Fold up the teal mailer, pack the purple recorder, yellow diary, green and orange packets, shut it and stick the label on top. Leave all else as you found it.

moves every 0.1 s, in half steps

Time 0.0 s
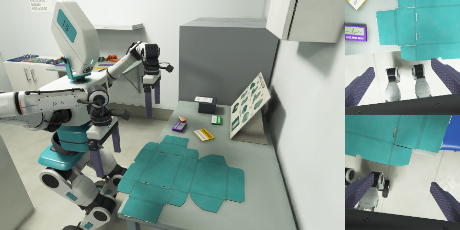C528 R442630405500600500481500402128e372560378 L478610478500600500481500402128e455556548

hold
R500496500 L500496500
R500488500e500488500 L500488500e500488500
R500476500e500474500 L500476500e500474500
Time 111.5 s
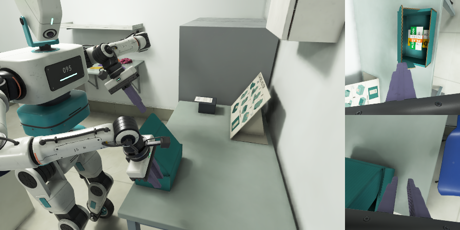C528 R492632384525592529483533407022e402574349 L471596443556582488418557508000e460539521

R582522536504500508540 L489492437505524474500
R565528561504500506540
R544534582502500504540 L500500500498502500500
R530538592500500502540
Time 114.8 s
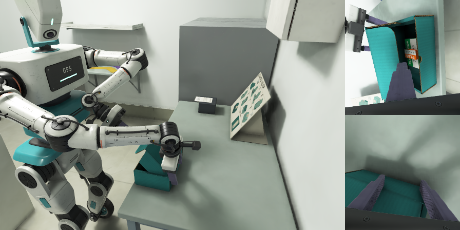C528 R505650414511593536478537410080e423580379 L468625435577561480441579515000e459557501

L480426507507500526540
L486420503507500524540e502442536
L496418500505500520540
L508420496503500516540
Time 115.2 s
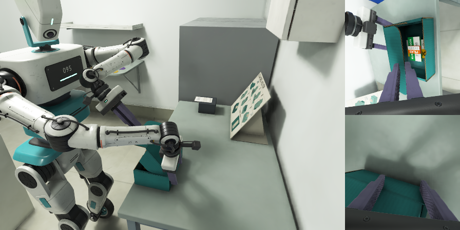C528 R505650414511593536478537410080e423580379 L465608436566574483429568518023e460545509

L532434492504500510538
L553450487502500506500
L539472490500500504500
L514492497
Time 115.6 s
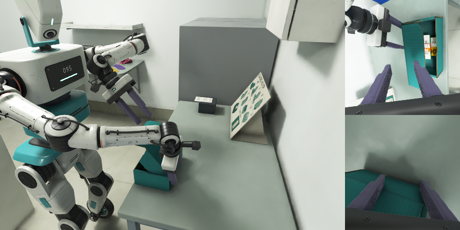C528 R505650414511593536478537410080e423580379 L473599434562577484425564519050e460541514

hold
hold
L500500500
L502504500
L508530498500502500500
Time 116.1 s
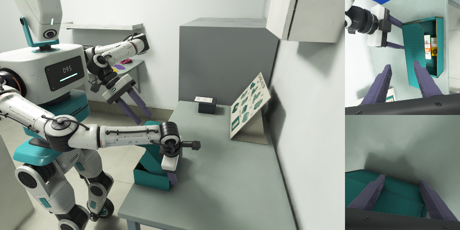C528 R505650414511593536478537410080e423580379 L473600434562577484426564519050e460541514

L516556499500504500500
L510560498
L500552500
L494554500
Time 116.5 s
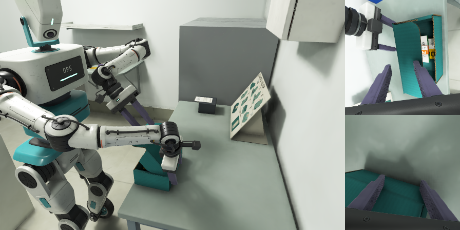C528 R505650414511593536478537410080e424580379 L475610434562577483426564520050e461548514

L496558502e502526492
L500558500e502522494
L506552498
L510544498
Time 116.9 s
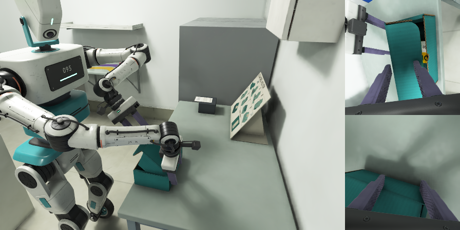C528 R505650414511593535478537410080e423580379 L475623434562577483426564520050e462553513

L512536497
L512530497
L510528498
L506532498
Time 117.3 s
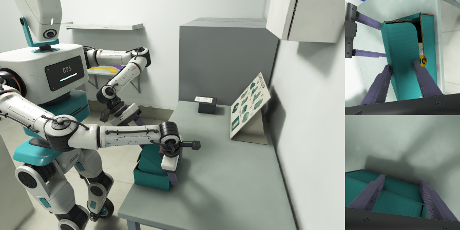C528 R505650414511593535478537410080e423580379 L477630433562577483426564520051e462557512

L502534500
L502522502
L502510502
L494508504504500510500
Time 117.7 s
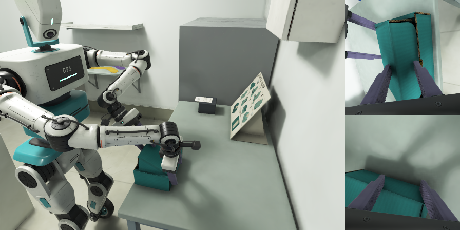C528 R505650414511593535478537410080e423580379 L477634433562577483426564520051e462560511

L486514505507500522500
L486516505509500530500
L482524507510500537500
L488522503510500537500
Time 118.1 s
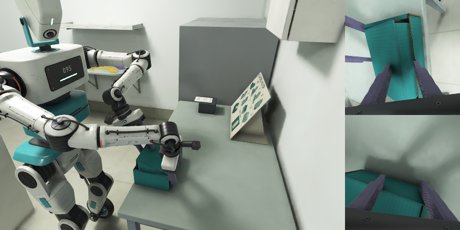C528 R505650414511593536478537410080e423580379 L474637434545588487415547524051e463561514

L490520504510500537500
L492520502510500537500
L494518502510500537500
L496516500508500532500e497510482
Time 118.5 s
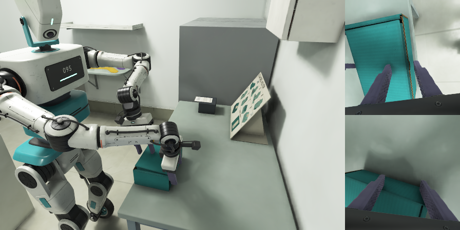C528 R505650414511593536478537410080e423580379 L472641435523597494406524526050e462564513

L496514500507500528500
L498508500503500516500
hold
hold
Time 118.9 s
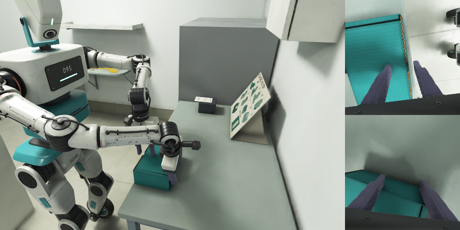C528 R505650414511593536478537410080e423580379 L472643435506600498404507526050e462565511

R506458490 L517466531502502504500
R511420481494498502460 L533434562502504510476
R495412474476498507460 L548428584500504510500
R471428473459500512460 L553446595500504510500
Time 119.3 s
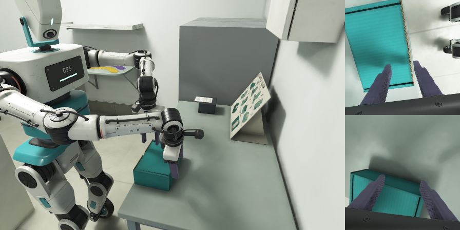C528 R505637411508595528478530407080e425572379 L478632446501600498404502529050e463561521

R447438469453504514500 L559456597500504506500
R433446475459506514475 L563462597498504500500e494478582
R451466486476506509500 L563466597496504494500e488480587
R480488495492502506500 L565470599495502488500e481488591
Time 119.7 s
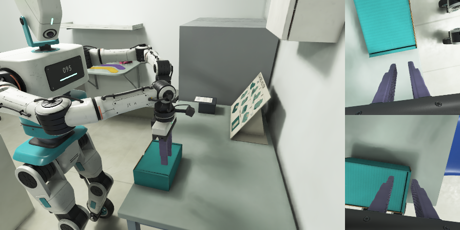C528 R494625406502600500473501404040e424564375 L491624467500600495405502532026e462557540

L565474599493502482500e473488597
L563472601491500476500
R500500502500500500500 L557476603490498465500
L555478607486496457500
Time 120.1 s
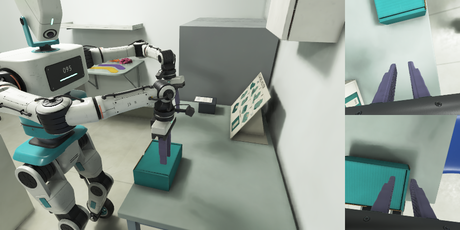C528 R494626406500600500473500404034e425563376 L503619487515598489407518531026e454556563

L547484610484494449500
L538490614487492445500
L530496616487492447500
L526500619488494449500
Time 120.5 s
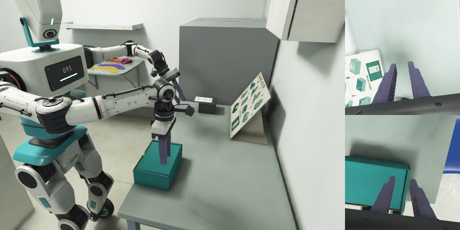C528 R494626406500600500473500404034e425563376 L514615514556581480422559522026e432561589

L524508619490494455500
L522514619490494461500
L522518617492496466500
L524522617495498472500
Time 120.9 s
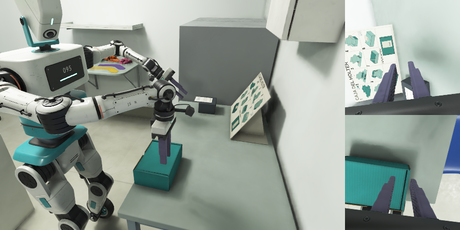C528 R494626406500600500473500404034e425563376 L519618540578559478443581515026e408561600

L526528615495498478500
L527530609495498482500
L520524581497498488500
L515516553
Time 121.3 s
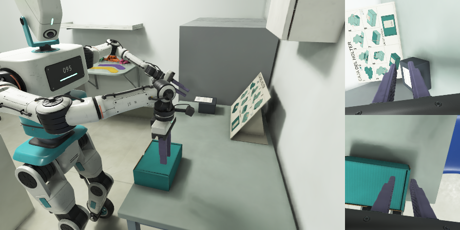C528 R494626406500600500473500404034e425563376 L524624563585547477455588511026e402561602

L514512539500498494500
L512512539
L512510539500500496500
L510514537500500496500
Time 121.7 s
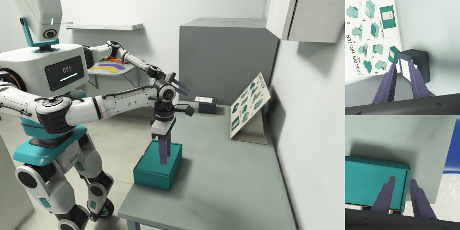C528 R494626406500600500473500404034e425563376 L526627571587544477457590511026e402564602

L511510531
L509512526
L509512524
L509512522498500500500
